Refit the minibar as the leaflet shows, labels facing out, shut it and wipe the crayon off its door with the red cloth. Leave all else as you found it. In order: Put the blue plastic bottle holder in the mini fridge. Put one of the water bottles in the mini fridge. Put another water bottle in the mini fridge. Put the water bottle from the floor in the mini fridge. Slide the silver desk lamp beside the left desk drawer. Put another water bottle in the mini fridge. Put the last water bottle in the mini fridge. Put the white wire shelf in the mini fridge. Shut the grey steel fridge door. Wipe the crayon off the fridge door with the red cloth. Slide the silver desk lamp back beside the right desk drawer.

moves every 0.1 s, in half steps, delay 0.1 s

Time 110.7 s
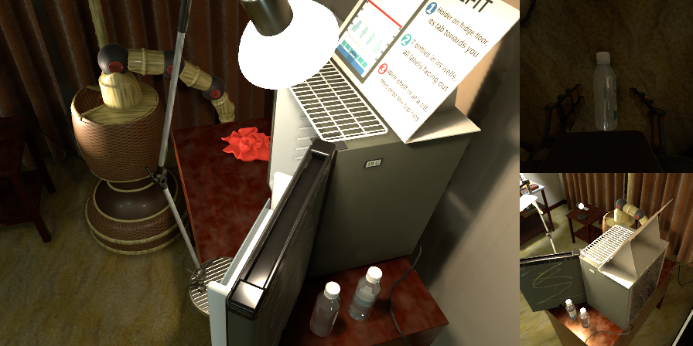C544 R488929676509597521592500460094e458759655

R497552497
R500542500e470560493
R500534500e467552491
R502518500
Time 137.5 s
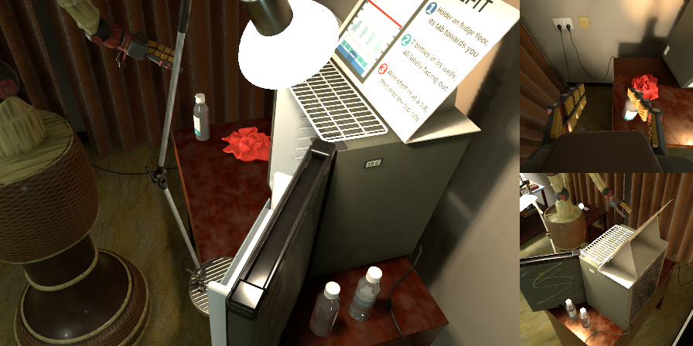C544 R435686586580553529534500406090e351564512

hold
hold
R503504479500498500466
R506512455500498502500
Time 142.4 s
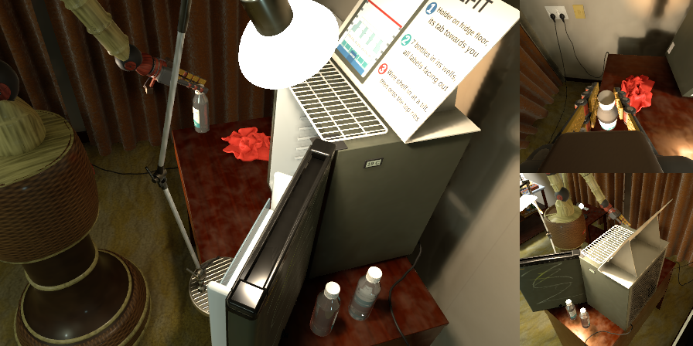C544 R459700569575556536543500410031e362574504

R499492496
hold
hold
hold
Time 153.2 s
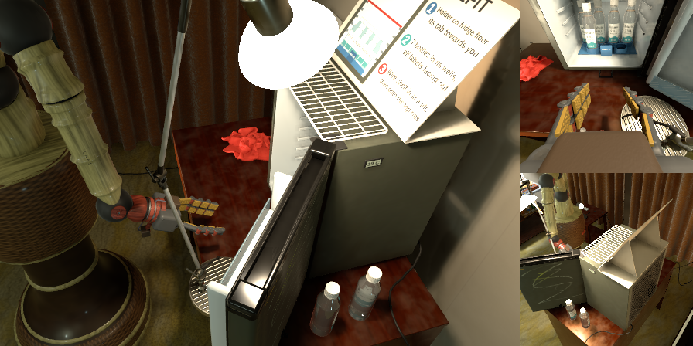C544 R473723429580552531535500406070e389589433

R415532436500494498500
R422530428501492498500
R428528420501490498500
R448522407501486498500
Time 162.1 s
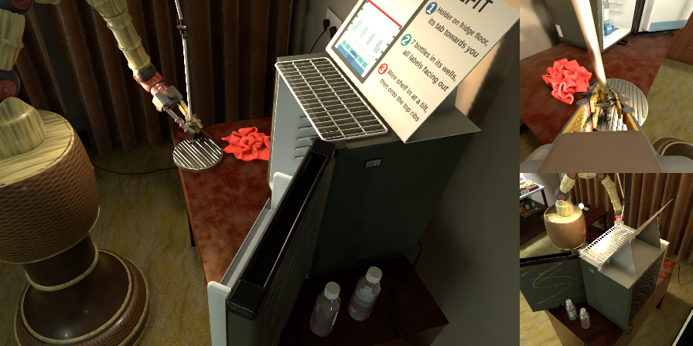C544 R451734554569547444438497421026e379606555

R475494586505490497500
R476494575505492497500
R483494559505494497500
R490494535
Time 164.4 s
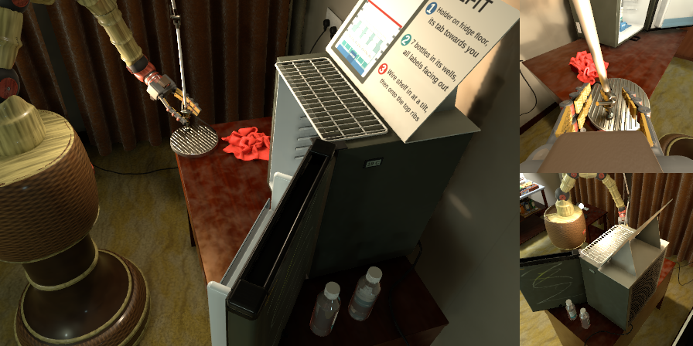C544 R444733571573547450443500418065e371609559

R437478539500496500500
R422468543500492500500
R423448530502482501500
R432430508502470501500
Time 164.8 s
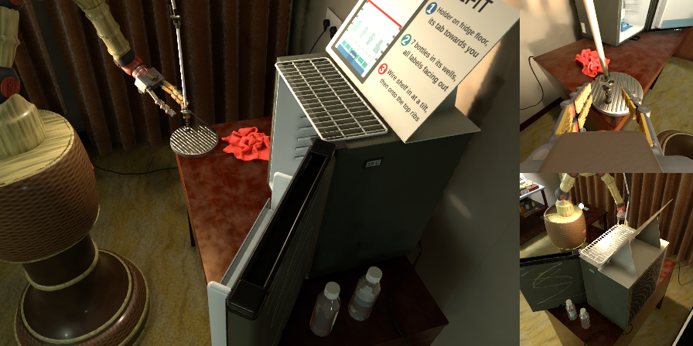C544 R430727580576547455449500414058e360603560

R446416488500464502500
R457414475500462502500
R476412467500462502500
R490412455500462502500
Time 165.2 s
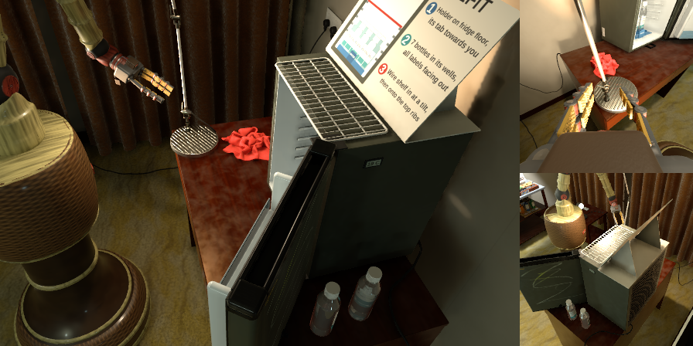C544 R421710576585548478475501403056e350583545

R507410443500464500500
R522412435500466500500
R534416433498468500500
R540418433498470500500
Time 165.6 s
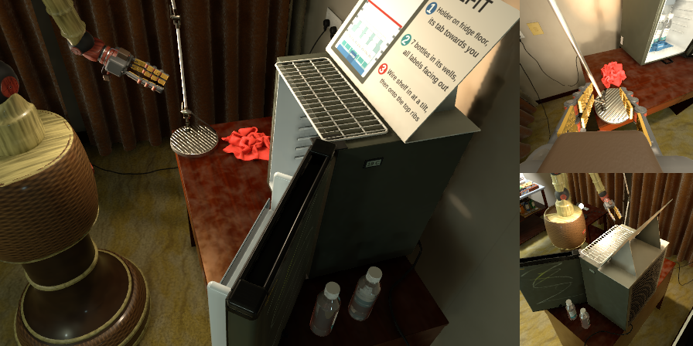C544 R424693564587549501501500400056e348565519

R547420436500470500500
R551420439500470500500
R555418446500470500500
R559418453500470500500
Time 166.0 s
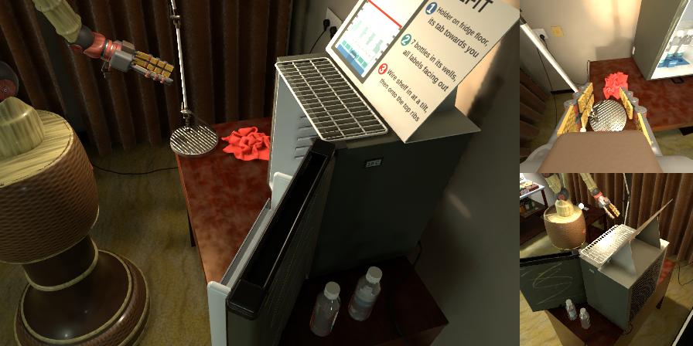C544 R435676552584550520523500403056e343555491

R560424459500470500500
R558428466500472500500
R547442475500478500500
R531460483500486500500
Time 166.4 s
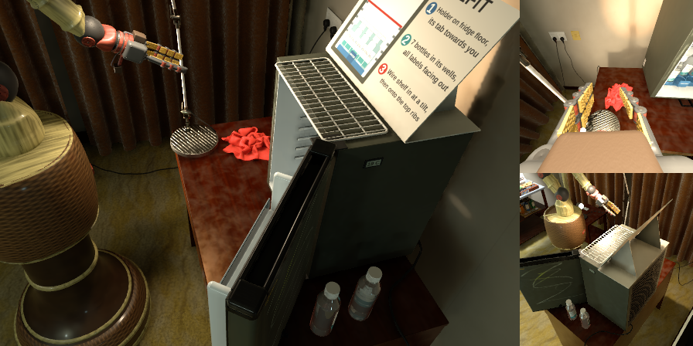C544 R447663545578550536542501409056e331555477

R521474491500490500500
R519476492500492500500
R520476489500492498500
R519476485500492498500
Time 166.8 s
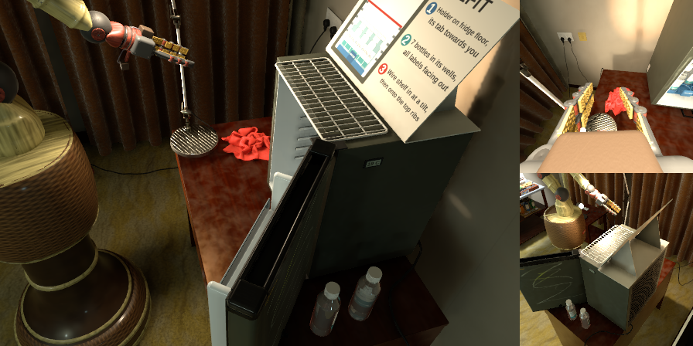C544 R451658544576550541548500412056e327558475

R517478486500492500500
R518476488500492500500
R524470486500490500500
R533460484500486500500e519476512
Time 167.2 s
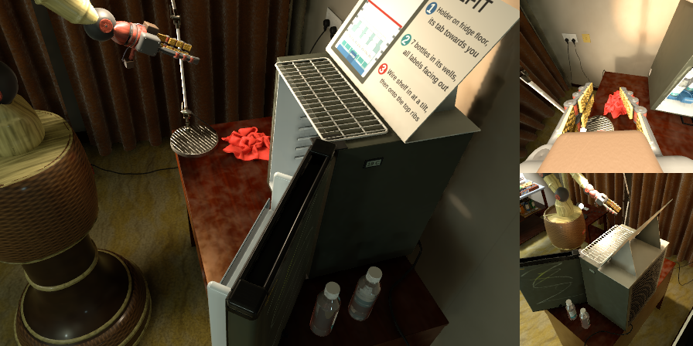C544 R455653541573551546553500415056e330553477

R539454481500484500500
R542450478500482500500e532472513
R549438472500478500500
R560428466500472498500
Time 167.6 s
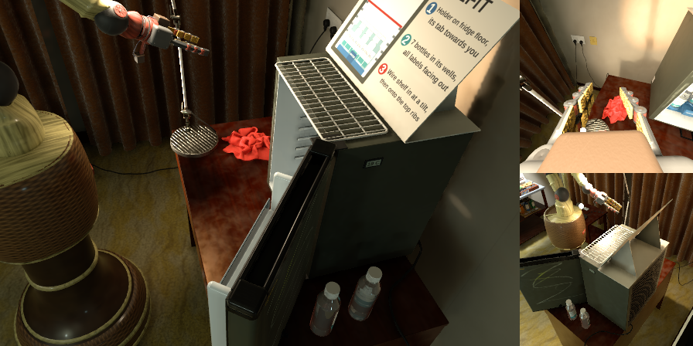C544 R462646538567551554562501422056e334548479

R564424456500470500500
R565420452500470500500
R560416449500470500500
R555416446500470500500
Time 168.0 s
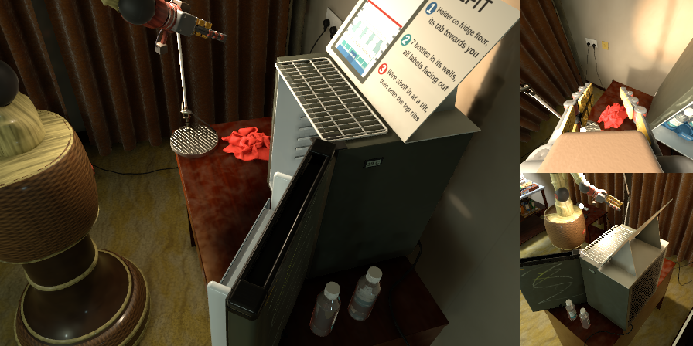C544 R475631529554552566577501437056e346541480

R551414445500470498500
R548412444500468498500
R543412445500468498500
R537416446500470500500
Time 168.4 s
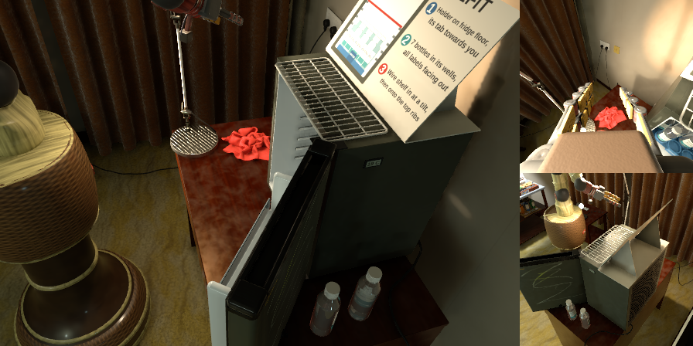C544 R487612516536553577590501457056e363541476

R527430457500476498500
R518446471500482498500
R506468488501488498500
R500484498
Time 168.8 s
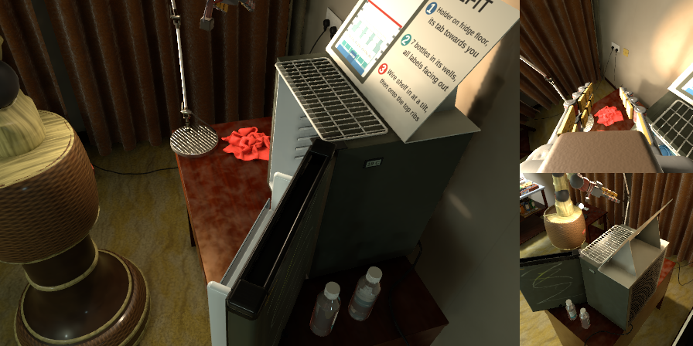C544 R491602508525554581595501470056e372543472

R497494503
hold
hold
hold
R496496501
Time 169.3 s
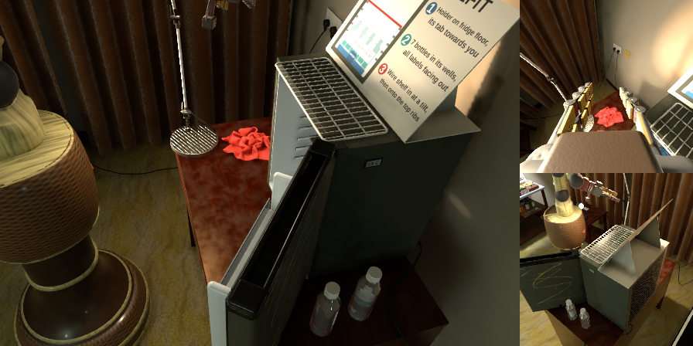C544 R492601508525553581596500470056e372544472

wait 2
B500499500
B499497500
R496496501 B498493500
B498489500
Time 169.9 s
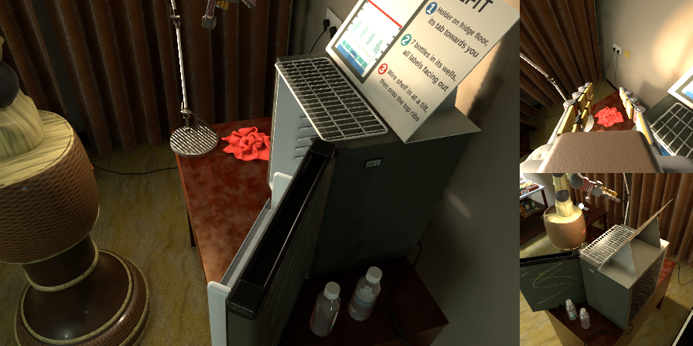C544 R492601508525553581596500470056e373544471

B497485500
B496481500
B495477500
B494473500
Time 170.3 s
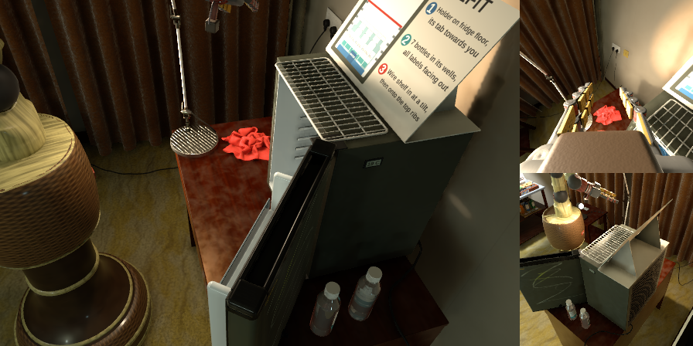C544 R494601503525553581596500470056e375543466

B493470500
B493466499
B492463499
B491459500
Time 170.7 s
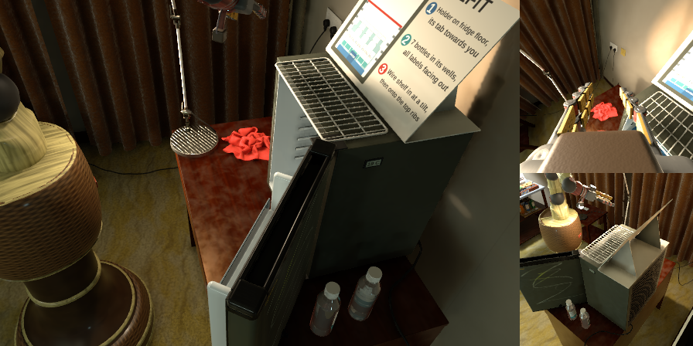C544 R499601490525553581595500470056e381543451

B491456500
B490453500
B489451499
B489449499
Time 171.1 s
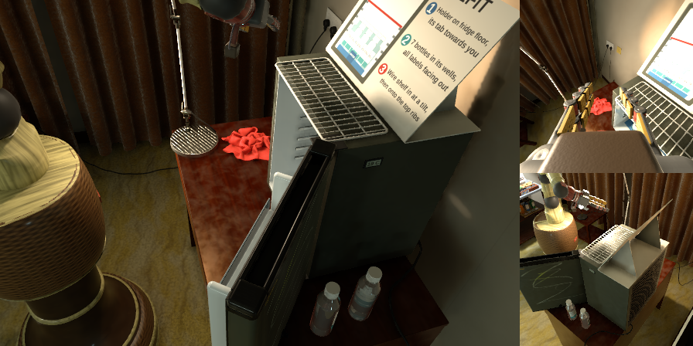C544 R507601473525553581595500470056e389543434

B489446500
B488444500
B488443500
B488441499
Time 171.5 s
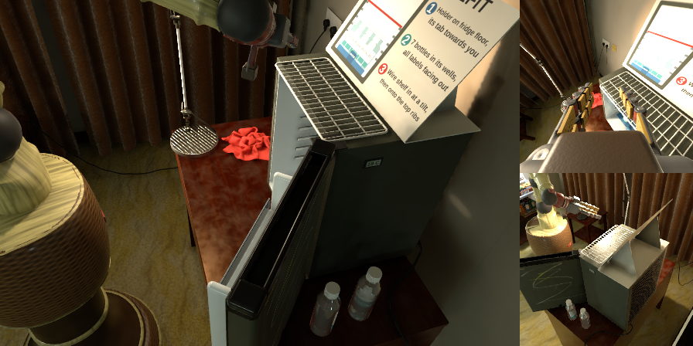C544 R516601452525553581595500470056e398543413

B487440499
B486439499
B487439500
B487438500
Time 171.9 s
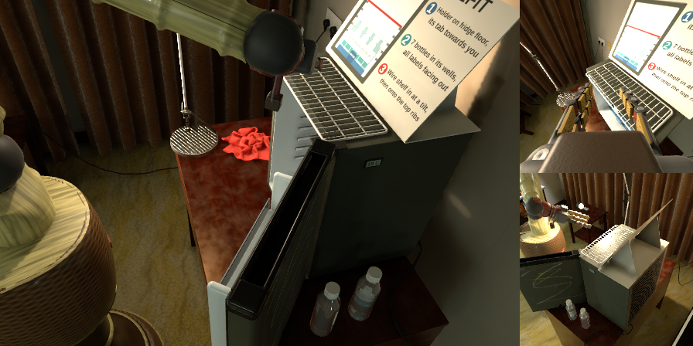C544 R526601428525553581595500470056e408543389

B487438500
B486438499
B487438499
B487439500
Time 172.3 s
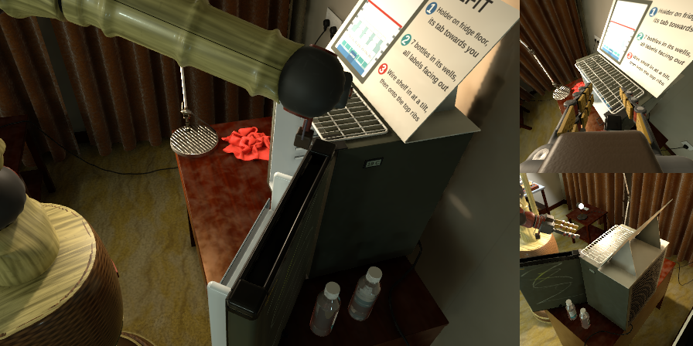C544 R536601407525553581595500470056e416543372

B487440500
B487442499
B488443499
B489445500
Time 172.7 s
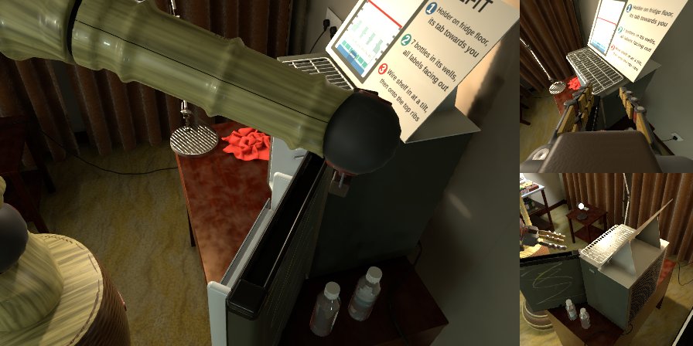C544 R547601381526553581595500470056e428543343

B489447500
B489449500
B489451499
B490454499
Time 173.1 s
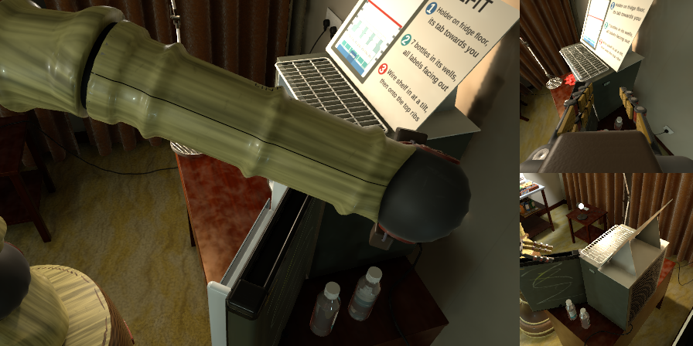C544 R556601361525553581595500470056e437543323

B491457500
B492460500
B492463500
B493467500
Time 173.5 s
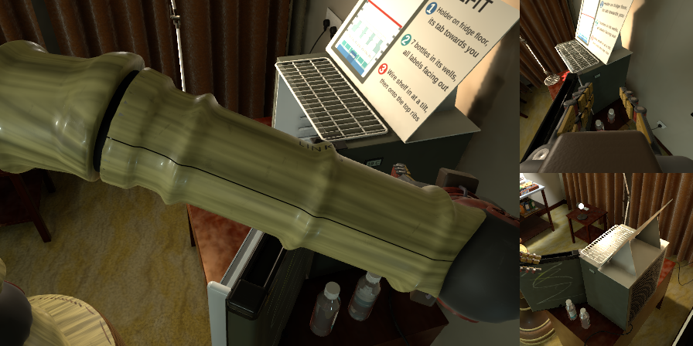C544 R563601345526553581595500470056e444543308

B493471500
B494474500
B495478500
B497482500
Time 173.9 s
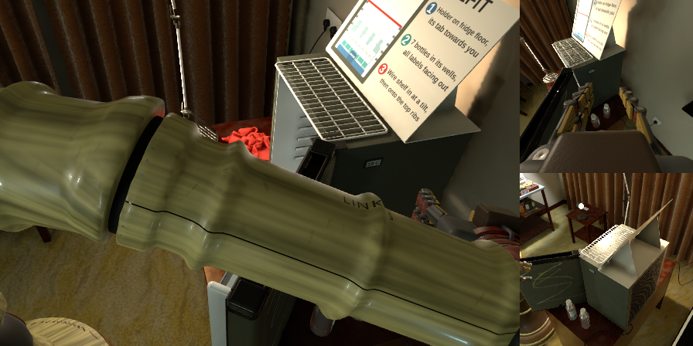C544 R567601334526553581595500470056e448543297

B497486500
B498489500
B499493500
hold
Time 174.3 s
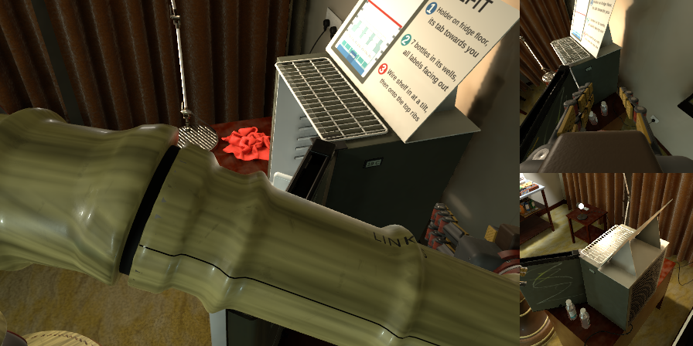C544 R569601329526553581595500470056e450543294

hold
hold
hold
hold
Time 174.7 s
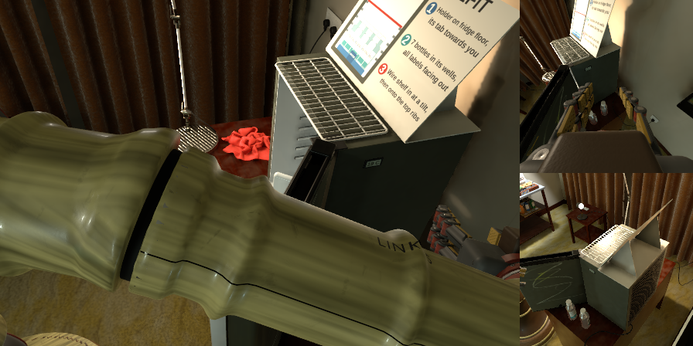C544 R570601329526553581595500470056e450543293

R496518507500494500500
R494544518500486500500
R494574528500478500500
R493590532498474499500
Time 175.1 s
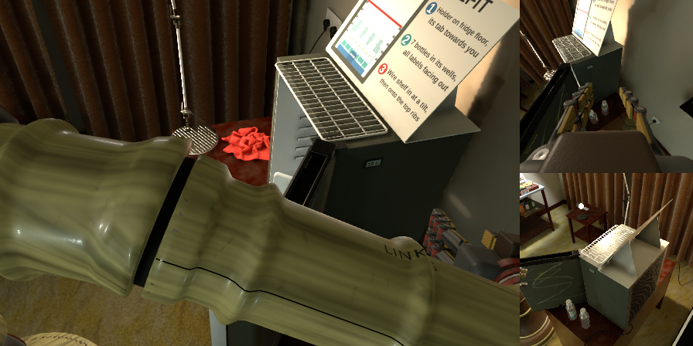C544 R569607330521553582597500476056e456546293

R492600537498470499500
R490600537500470498500
R488600538500470500500
R490600537498470500500
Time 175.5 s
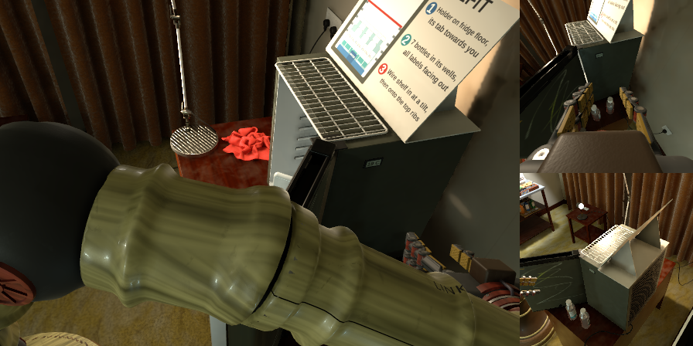C544 R568628338503554584600500496056e470554293

R490600535498470500500
R490604537500470500500
R492602535500470498500
R492600537498470499500
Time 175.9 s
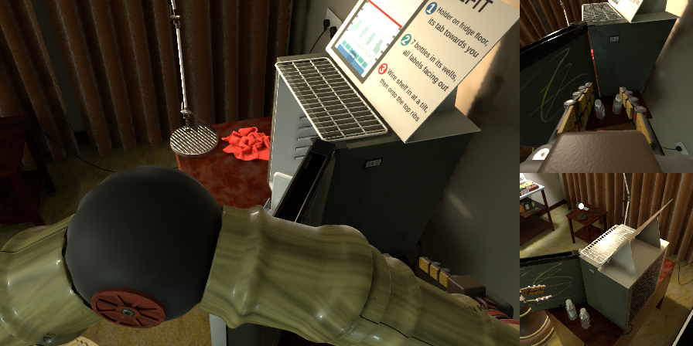C544 R567650345485554583598500518056e485566296

R492600535498470499500
R490602537498470500500
R492602537500470498500
R490602537500470498500
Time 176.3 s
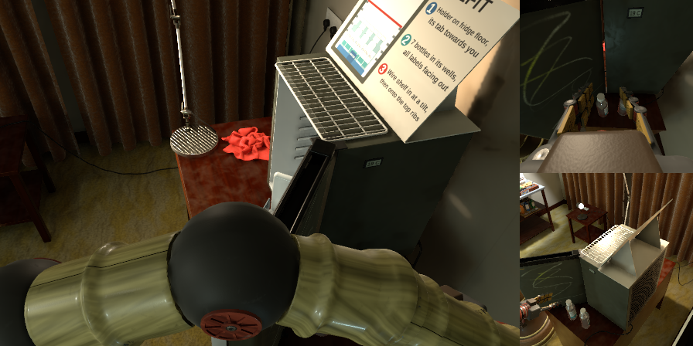C544 R566672352467555577592500539056e499581301

R492598535500472498500
R491592533498474500500
R494574526498478499500
R494552518500486498500
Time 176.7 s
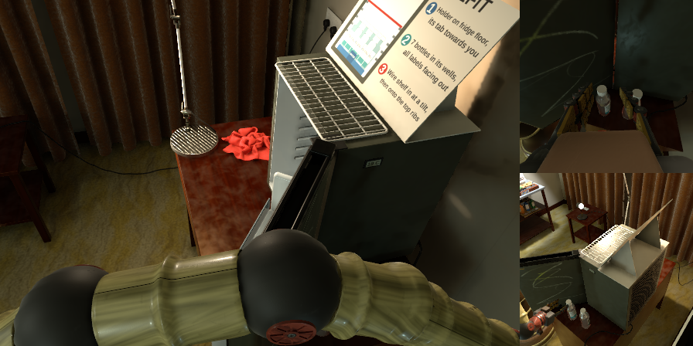C544 R565692359452555568582501557056e510598308

R494524510500494498500
R494506501500498500500
hold
hold
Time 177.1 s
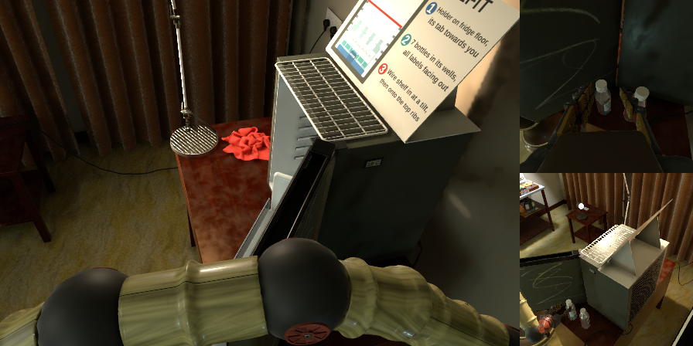C544 R565697361449556565579500562056e511601309

R482500512
R465506525
R445510537
R438516543
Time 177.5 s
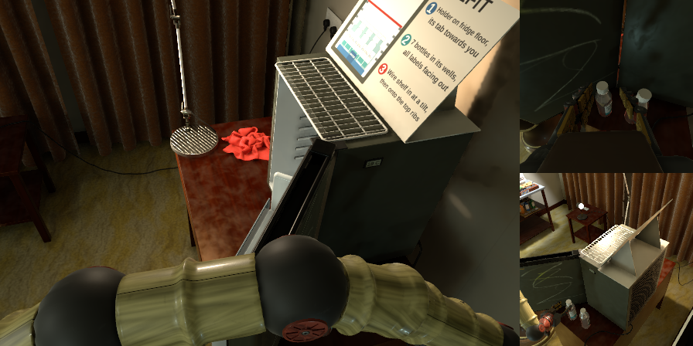C544 R561699364449556566579500561056e509598311

R447530539
R464542529
R480544519
R486534511
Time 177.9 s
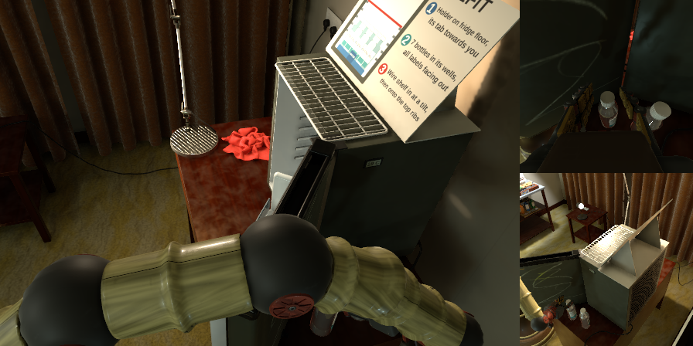C544 R552706371449556566579500561056e508598315

R491518506
hold
hold
R496496499500500498464
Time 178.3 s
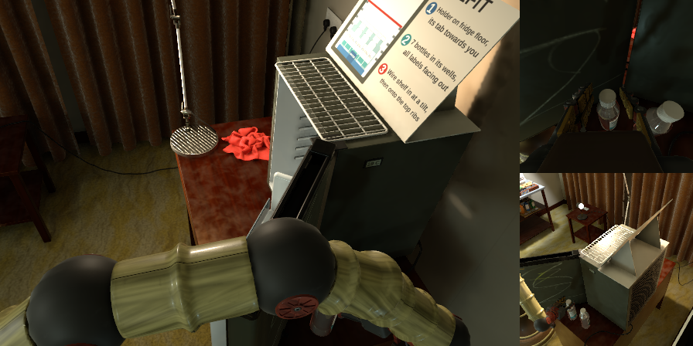C544 R551710373449555566579500561056e508600316

hold
hold
R498496500
hold
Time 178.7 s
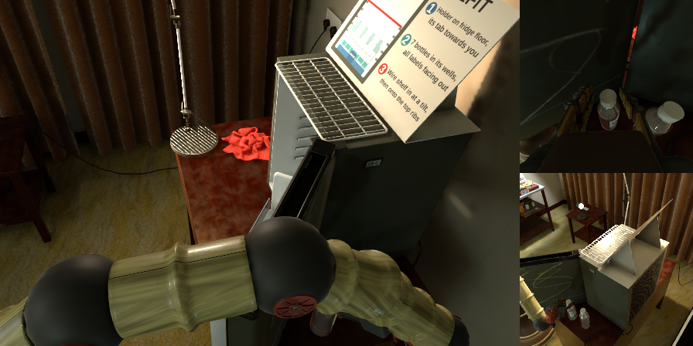C544 R551710372449556566579500561052e508599316

hold
hold
hold
hold
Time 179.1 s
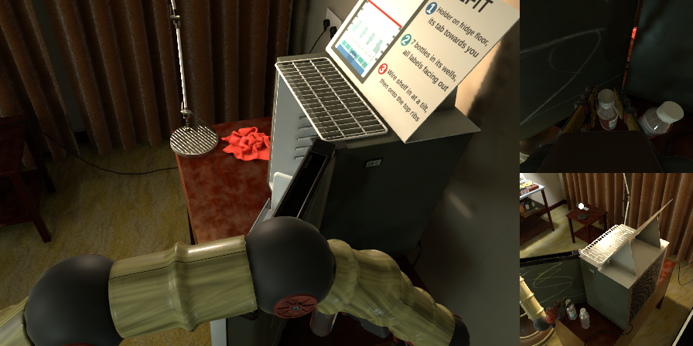C544 R551710373449556566579500561032e508599316

hold
R498494500
R498476500
R498456500
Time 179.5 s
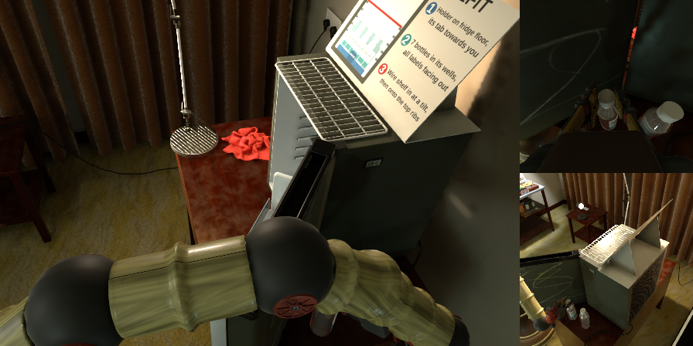C544 R551710373449556566579500561031e508599316

R498442500
R496448499
R496466499
hold
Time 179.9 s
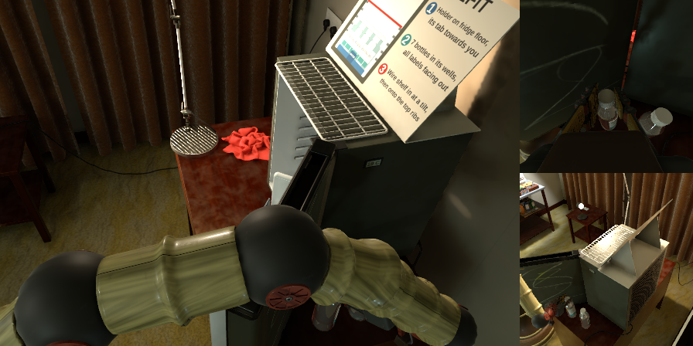C544 R551700372449556565579500561031e505593315

hold
hold
hold
hold
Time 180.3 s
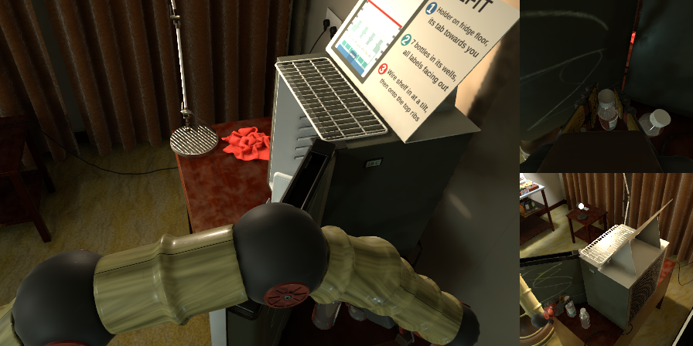C544 R551700372449556565579500561031e505593315

hold
R498494500
hold
hold
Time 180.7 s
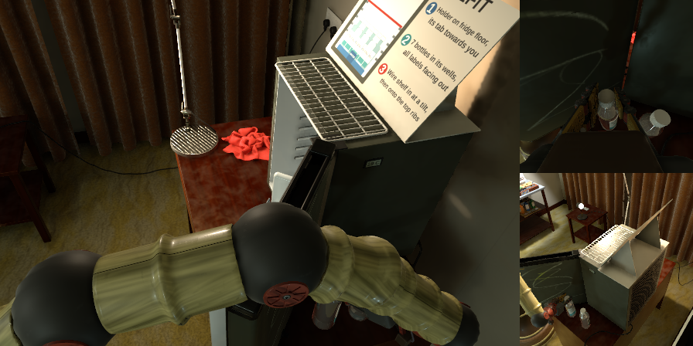C544 R551700372449556566579500561031e505593315

hold
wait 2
R504470499500504500500
R512444497500508500500
R521412493500510500500
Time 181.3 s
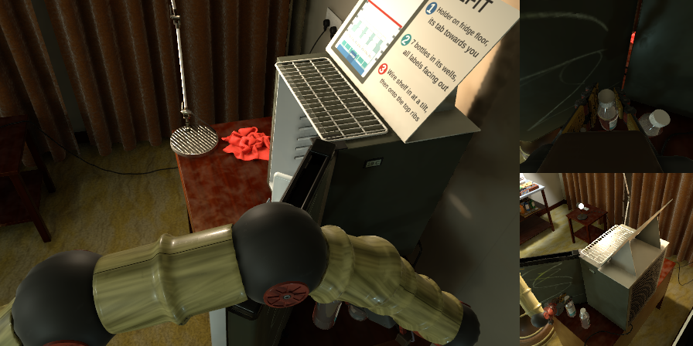C544 R552697373450556567580500560031e503590314

R523396493500512500500
R528384496500514500500
R524382498500514500500
R522382499500512500500
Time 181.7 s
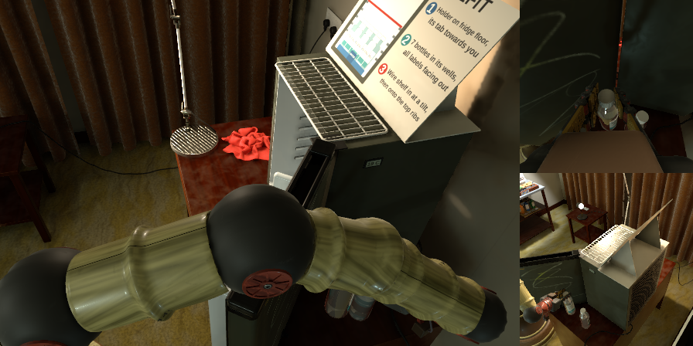C544 R556679371456556570585500553031e499582312

R521382501502512500500
R517380504502514500500
R514378507502514500500
R508378508500512500500
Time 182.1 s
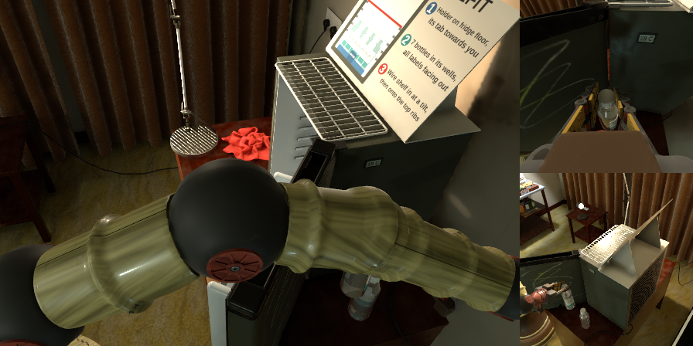C544 R562653372464556574590500544031e489569309

R505378511500510500500
R502380516502512500500
R498382519502512500500
R492380520502512500500
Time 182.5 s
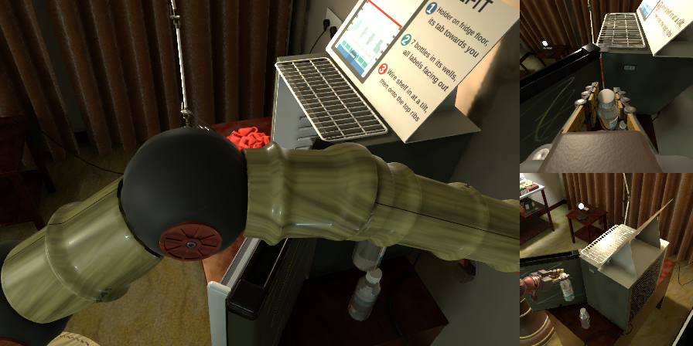C544 R563629374470556577593500536031e481561309

R487380524500510500500
R482382529500510500500
R477386532502512500500
R469388536502512500500
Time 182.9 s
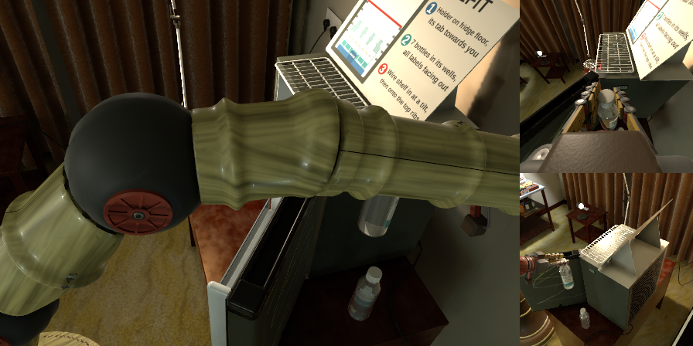C544 R561606379476556579596500529031e472553310

R462392538502512500500
R453396544500512500500
R443404548500512500500
R432416553502514500500
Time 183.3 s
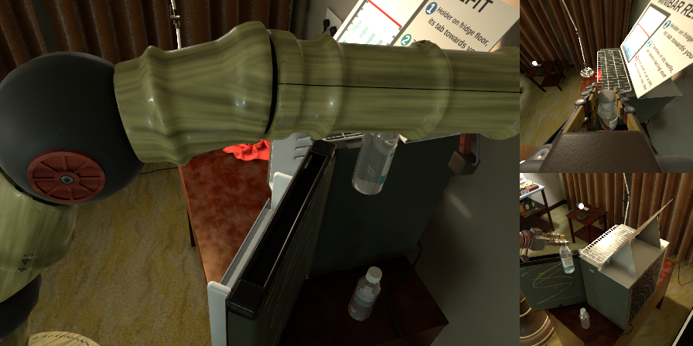C544 R554585388483556581598500520031e459546311

R422430555502514500500
R411450558500516500500
R407470559500516500500
R403498558500516500500
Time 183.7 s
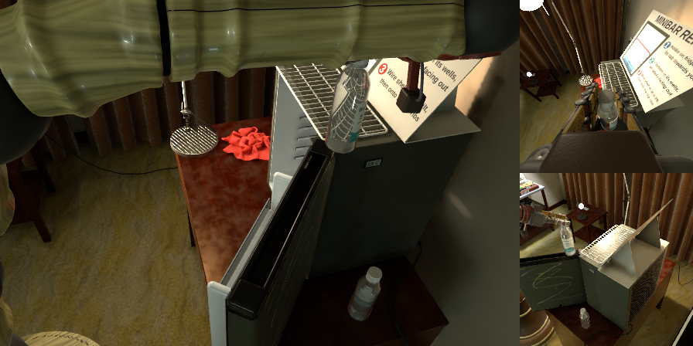C544 R538573400492556582600500509031e440539310

R406522555500516500500
R410546548500516502500
R417564542500516502500
R428578533498516500500
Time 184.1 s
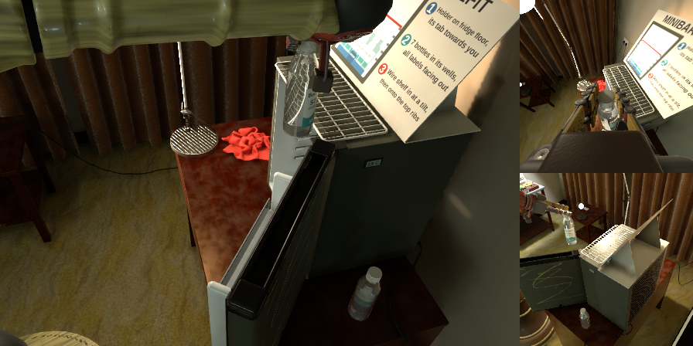C544 R521577411501555583600500499031e426537307

R435586528498516500500
R443594521498518500500
R451600520500518502500
R459606516500518502500
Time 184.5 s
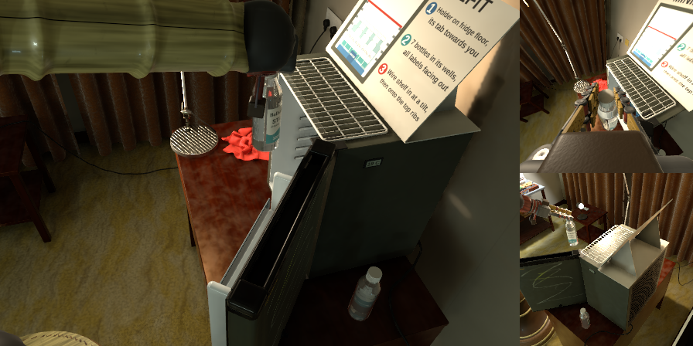C544 R506597419513556582599500485031e413537301

R466610512498518500500
R475612508498518500500
R481610506498518500500
R488602503498518500500
